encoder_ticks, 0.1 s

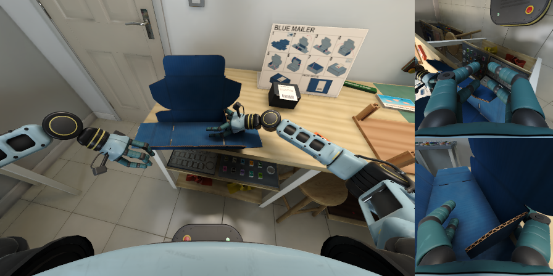R joints 47 46 -61 95 115 -34 31, 538 -32 829, 30 89 -36, 95 -32 0, 95, tips 19 -56 131, 19 56 131, -19 56 131, -19 -57 132. L joints 49 91 -58 128 119 -60 -63, 351 206 846, 1 -63 -78, -1 77 -63, 12, tips 18 14 131, 19 -14 131, -19 -14 131, -19 14 131. Torso joints 575. Base. Head 0 53. Camera 125 0 1267, 60 0 -80, 0 -100 0
2583,2568,1350,3134,3354,1664,2396,95,19,-56,131,19,56,131,-19,56,131,-19,-57,132,2604,3080,1384,3510,3402,1363,1335,12,18,14,131,19,-14,131,-19,-14,131,-19,14,131,575,0,0,2048,2048,2650

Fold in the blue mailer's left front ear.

2579,2565,1343,3135,3337,1679,2387,94,19,-56,131,19,55,131,-19,57,131,-19,-53,133,2583,3033,1367,3465,3372,1380,1316,12,18,14,132,19,-14,131,-19,-14,131,-19,14,132,574,0,0,2048,2048,2650
